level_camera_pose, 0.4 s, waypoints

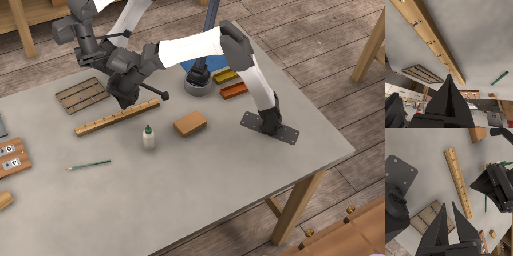R -210 1070 1051, 27 86 -43, 30 -50 -82, 16. L -161 1114 941, -53 84 3, -6 0 -100, 0. Camera 1178, 5 79 61, 100 -6 0
R447767513527586457530450418016 L460779485447584503494500400000

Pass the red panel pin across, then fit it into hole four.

L460779485446584503494500400000
